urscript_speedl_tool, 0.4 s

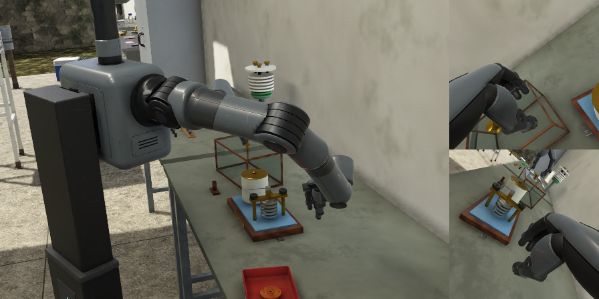R 229 705 1408, -3 99 16, -18 -16 97, 31, tips 17 23 124, 26 71 125, 6 71 124, -13 40 67. L 66 627 1852, 1 100 1, -94 1 -34, 44, tips 16 -16 124, 26 -77 124, 6 -77 124, -15 -77 121. Base. Camera 837, -2 34 94, 100 6 0

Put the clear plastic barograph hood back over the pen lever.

speedl(in_tool([0.000, 0.000, 0.000, 0.00, 0.00, 0.00]), a=5) # right
rq_move(172) # right
set_thumb([0.000, 0.000, 0.000]) # right
set_index([0.000, 0.000, 0.000]) # right
set_middle([0.000, 0.000, 0.000]) # right
set_ring([0.000, 0.000, 0.000]) # right
speedl(in_tool([-0.249, -0.060, -0.001, -0.03, 0.02, -0.51]), a=5) # left
rq_move(137) # left
set_thumb([0.000, 0.000, 0.000]) # left
set_index([0.000, 0.000, 0.000]) # left
set_middle([0.000, 0.000, 0.000]) # left
set_ring([0.000, 0.000, 0.000]) # left
set_base([0.000, 0.000, 0.000])
